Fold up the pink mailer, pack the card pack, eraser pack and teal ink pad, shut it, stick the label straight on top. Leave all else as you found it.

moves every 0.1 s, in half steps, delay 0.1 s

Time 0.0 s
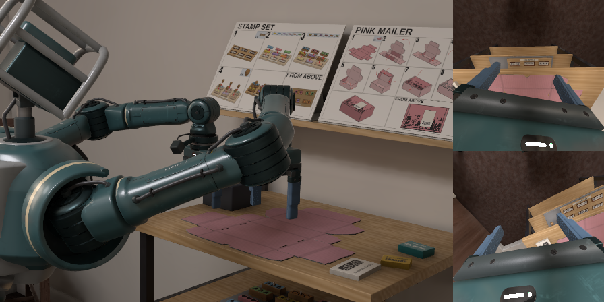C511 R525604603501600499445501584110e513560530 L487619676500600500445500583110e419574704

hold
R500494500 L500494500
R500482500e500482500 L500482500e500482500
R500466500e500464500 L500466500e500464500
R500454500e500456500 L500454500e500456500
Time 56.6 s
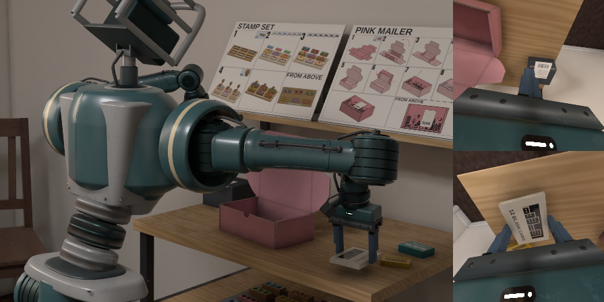C511 R574641650510599512423500564073e567569571 L489603755523595520435500576000e404567755

R431454589500512500500e524474591
R431454587500512500500 Le498494499
R432456585500514500500
R431454587502514501500
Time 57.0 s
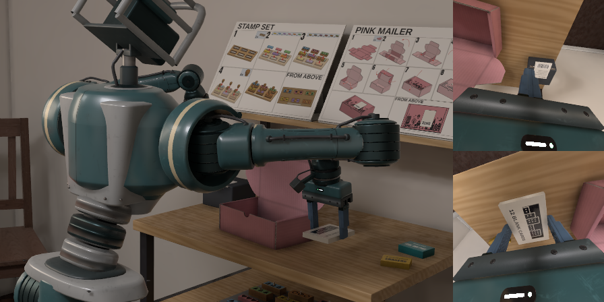C511 R559631669512599510430501572073e571563592 L489602755523595520435500576000e404566755

R430458585501512502500
R429462583499510502500
R426468586500508500500
R425474588500508500500
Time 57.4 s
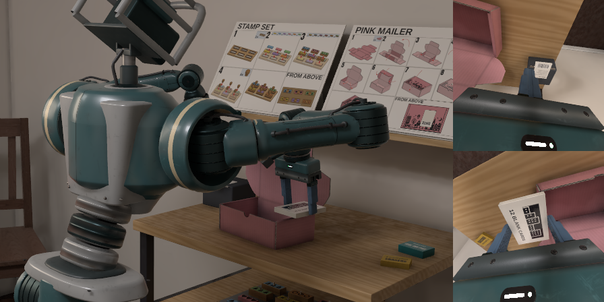C511 R543623688512599509436501577073e568559615 L489603755523595520435500576000e404566755

R425486588e459484607
R428502586
R439526583502496501500
R455546575501492502500
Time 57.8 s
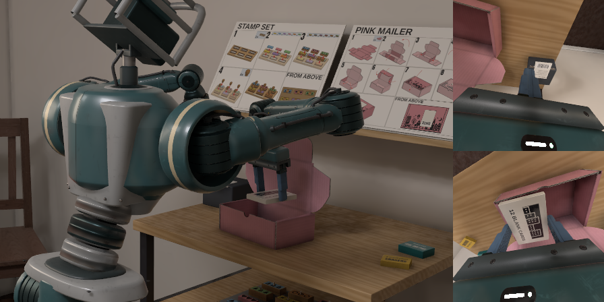C511 R528623707513599509437501578073e558559638 L489603755523595520435500576000e404566755

R474554559
R488554546
R492554537
R492556531
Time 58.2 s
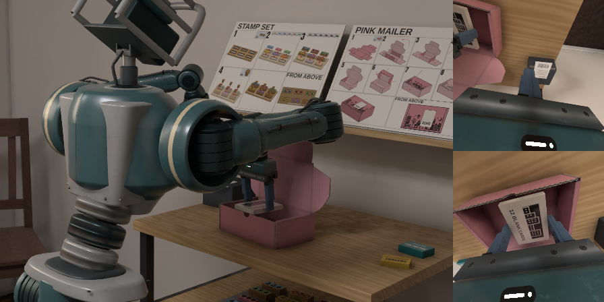C511 R524635718512599509435500576073e552566648 L489603755523595520435500576000e404566755

R495558526
R499556518
R502546509
R501532502
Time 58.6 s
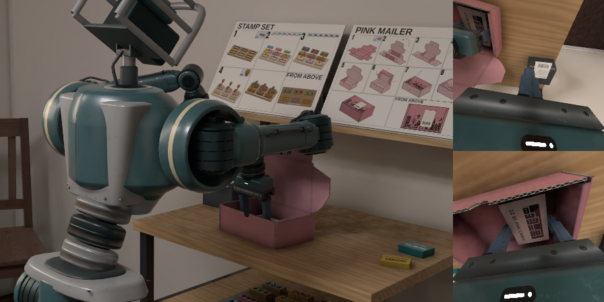C511 R523647722512599510435500576073e548573651 L489603755523595520435500576000e404566755

R500516500
hold
hold
R501502498500502500510
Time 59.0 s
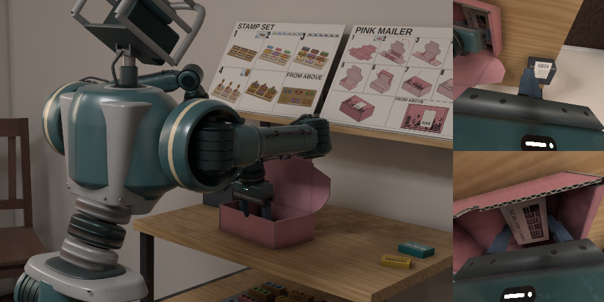C511 R524648722512599510435500576073e548574652 L489603755523595520435500576000e404566755

R501498498
R500484500
R501468496
R509454475500508500500
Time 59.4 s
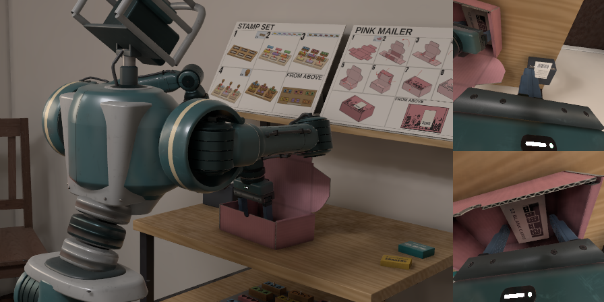C511 R524645722512599510436501577083e549572651 L489603755523595520435500576000e404566755

R520442456500518500500
R533432438500524500500
R542428426500528500500
R551438416500532500500
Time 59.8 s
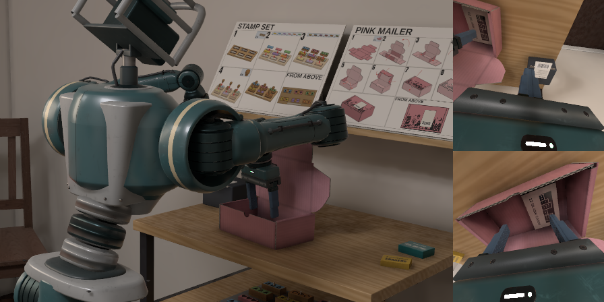C511 R530631709514599508449500586083e557563640 L489603755524595520435500576000e404566755

R559452408500532500491
R568476406498532499500
R574494406498532499500e537490400
R580506409498530499500e528494402
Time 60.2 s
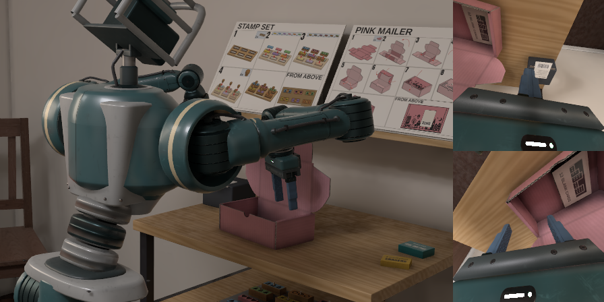C511 R544625689515599505472500596074e567559619 L489603755524595520435500576000e404566755

R583512414500530500500
R589518422500530500500
R596522432500532500500
R603524446498532499500
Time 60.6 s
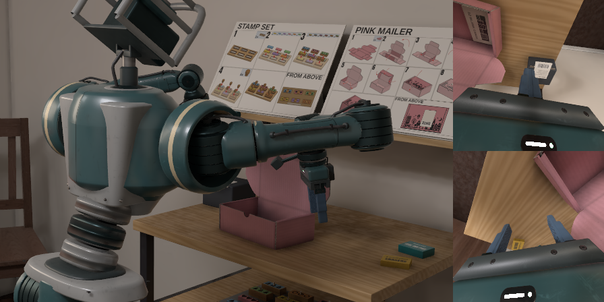C511 R563628672516599502494499600074e571561599 L489603755524595520435500576000e404566755

R609524456498532499500
R611524465500530500500
R611526469500530500500e500510484
R612526474498530499500e500506500
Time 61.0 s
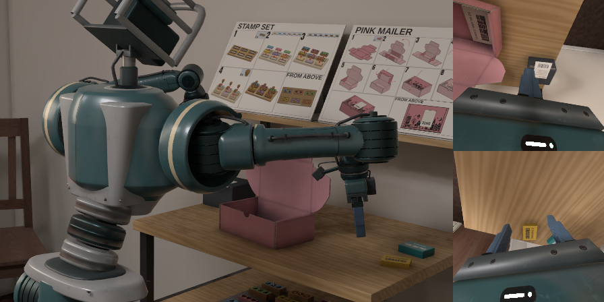C511 R587633664515599498518500598074e571565592 L489603755524595520435500576000e404566755

R606522476498530499500
R564514486500518500500
R522504495
hold
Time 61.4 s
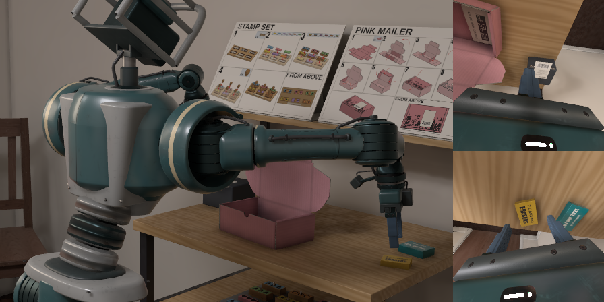C511 R602637660514599495531500595074e571566593 L489603755523595520435500576000e404566755

hold
hold
hold
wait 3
R500522500500504500500
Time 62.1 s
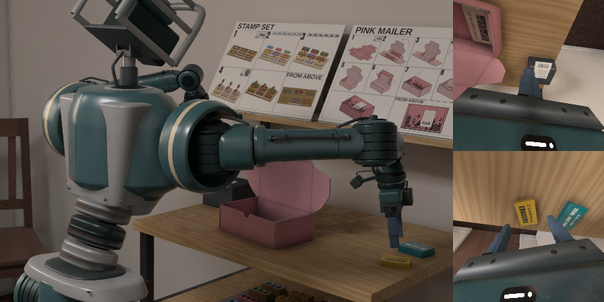C511 R602636660515599495531500595074e571566593 L489603755523595520435500576000e404566755

R501544498500508500500
R501552496500508500500
R502548499500504500492
R501536498
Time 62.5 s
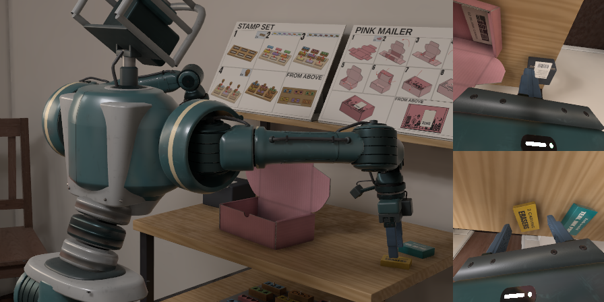C511 R602645660515599494535500594074e571570595 L489603755523595520435500576000e404566755

R500520500
R500508500
hold
hold
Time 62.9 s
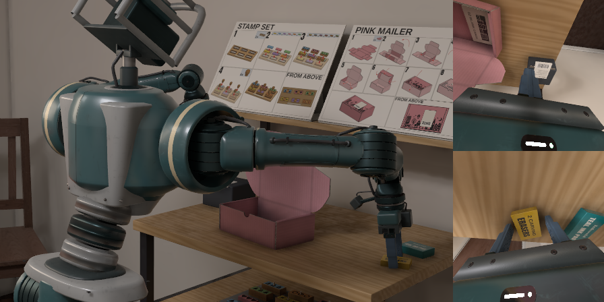C511 R602649660515599494535500594066e571571596 L489603755523595520435500576000e404566755

R500500500500500500477
hold
hold
hold
hold
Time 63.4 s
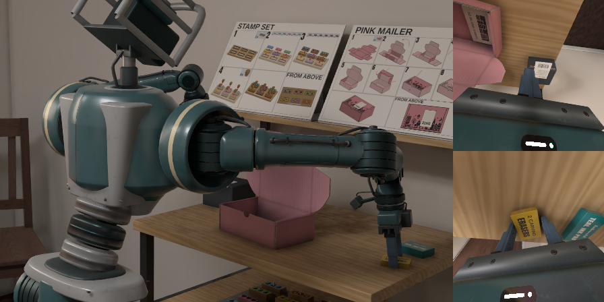C511 R602649660515599494535500594046e571571596 L489603755523595520435500576000e404566755

R500500500500500500496
hold
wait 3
R500486500
R500462500
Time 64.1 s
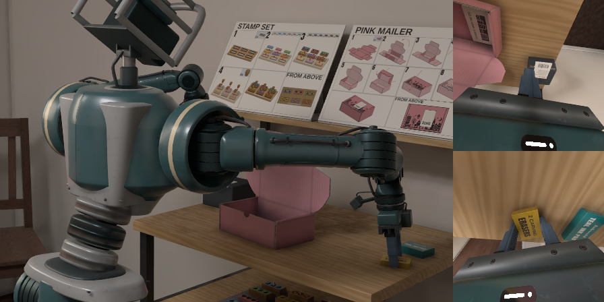C511 R602648660515599494535500594045e571571595 L489603755523595520435500576000e404566755

R500456500
R500476500
hold
hold
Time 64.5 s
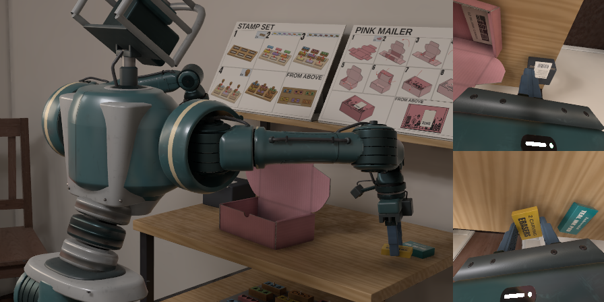C511 R602642660515599494535500594045e571569594 L489603755523595520435500576000e404566755

hold
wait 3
R451484512500484500500
R401466523500470500500
R381456529501464498500
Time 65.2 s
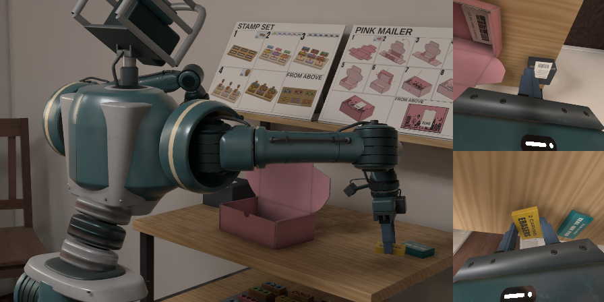C511 R592639662515599496525500597045e571567593 L489603755523595520435500576000e404566755

R384458532500464500500e498472506
R387462536500464500500
R387462545500462500500
R392464556500462500500
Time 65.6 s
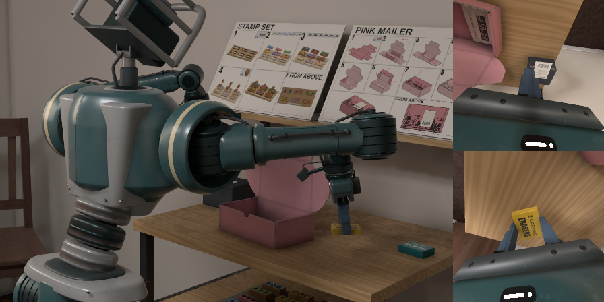C511 R567630671517599501497499600045e571562598 L489603755523595520435500576000e404567755

R399466569500464500500
R406472581499464502500
R413480587498464501500
R419496595500462500500e471494604
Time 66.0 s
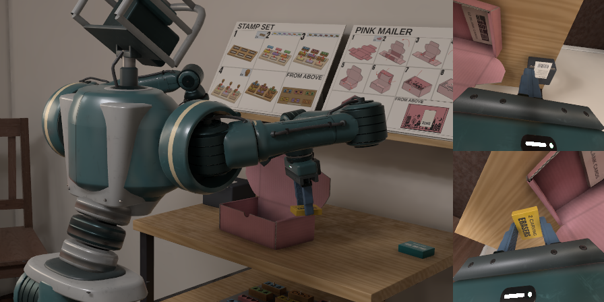C511 R546624687516599504470501595045e567559617 L489603755523595520435500576000e404567755

R427514597502458501500e466506599
R456552579501456502500e472530573
R487586559499458502500e481550549
R506596531500470500500e492548521
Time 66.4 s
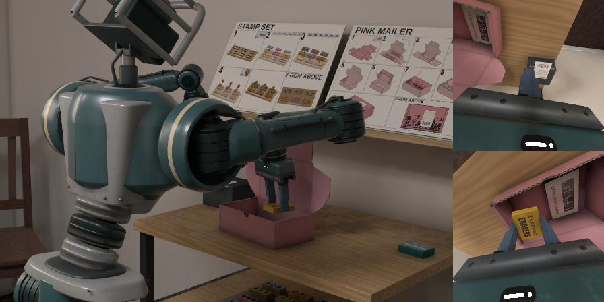C511 R536634705513599508442501581045e561565634 L489603755523595520435500576000e404566755

R514584510502484501500
R512560501502494501500
R506536500
R502516501
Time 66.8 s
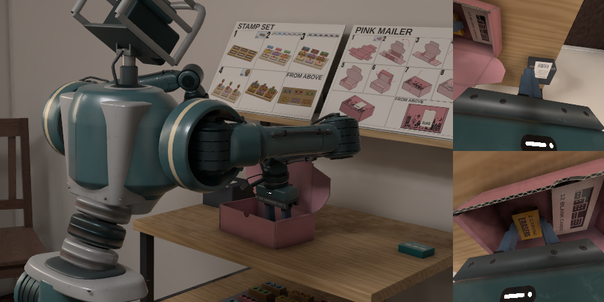C511 R538648706512599510435500576045e561571636 L489603755523595520435500576000e404566755

hold
hold
R501500498500500500510
R501496498
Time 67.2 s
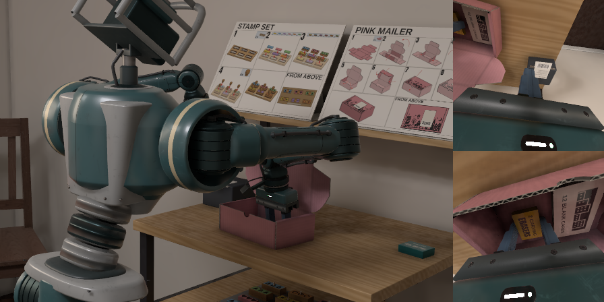C511 R538648706512599510436500576051e561572636 L489603755523595520435500576000e404566755

R500484500
R499466502
R491446502
R484428500
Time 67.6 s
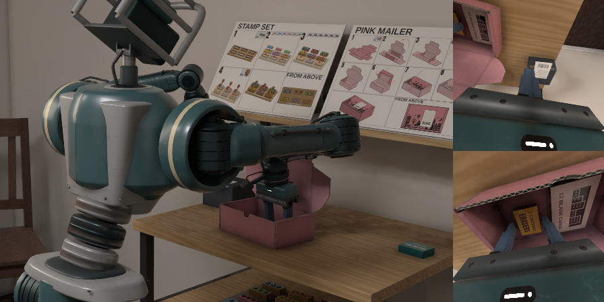C511 R537641706512599510436500576055e561568635 L489603755523595520435500576000e404566755

R493412486
R514406464501500498540
R543430437501500498540
R568462416500500500540
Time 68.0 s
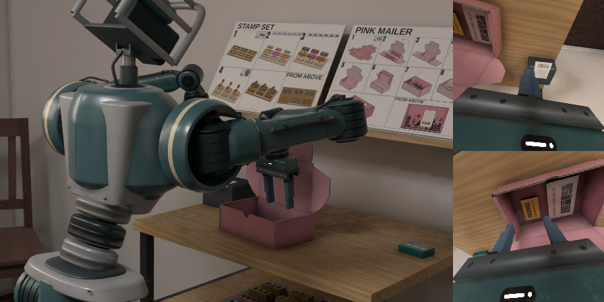C511 R540623699513599511436500577069e565559626 L489603755524595520435500576000e404566755

R582488410
R589502414
R597514424e513506402
R606520435
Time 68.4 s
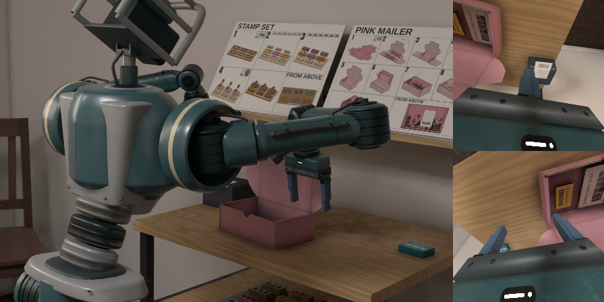C511 R559623680512599511436500576100e570560602 L489603755524595520435500576000e404566755

R613524455
R616526475501502498500
R621528495
R621526511
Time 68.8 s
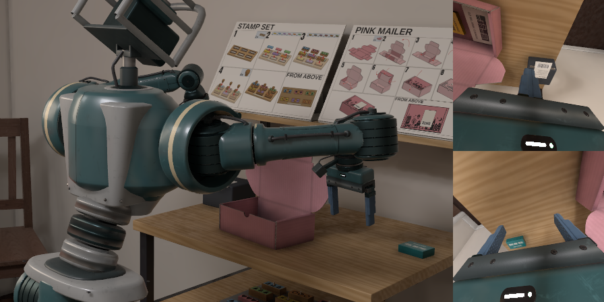C511 R584629674512599511436500577100e571564594 L489603755524595520435500576000e404566755

R620528523500500500500
R614528530
R603526531500502500500
R591522532
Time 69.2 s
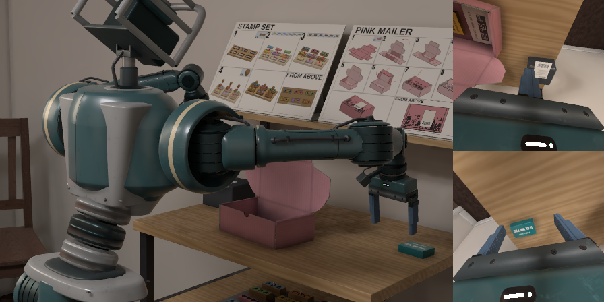C511 R609634679512599510437500577100e570569607 L489603755523595520435500576000e404566755

R571518527
R535510515
R509502506
hold
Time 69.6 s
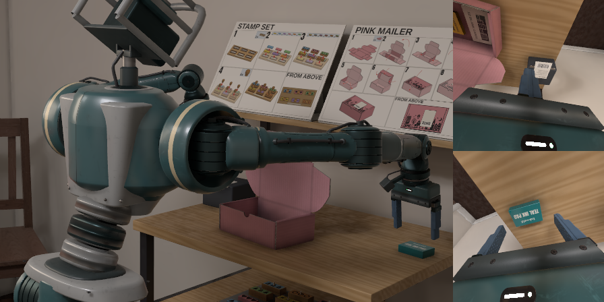C511 R619637682512599510437500577100e569572616 L489603755523595520435500576000e404566755

hold
hold
hold
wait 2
R502520499500496500500
